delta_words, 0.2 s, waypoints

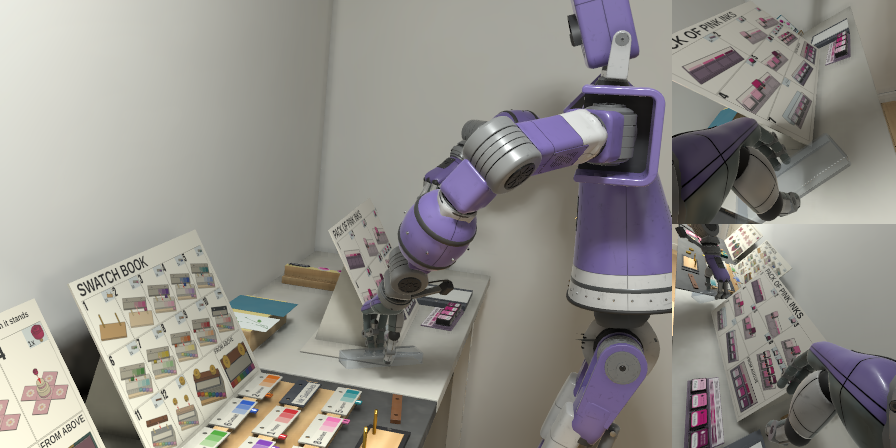R 286 382 2049, 0 100 0, -89 0 -46, 42, tips 16 19 124, 24 75 125, 6 76 125, -10 40 66. L 135 571 1554, 0 100 0, 35 0 -94, 38, tips 15 -23 124, 24 -76 125, 6 -76 125, -10 -43 56. Base. Camera 625, 2 21 98, 100 -8 0

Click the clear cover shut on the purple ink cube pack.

R left 1 close 1t500500500i500501500m500500500r500500499 L right 20 up 1 away 5 ccw 7 close 14t504465486i498520495m500518494r500501501 B500500500
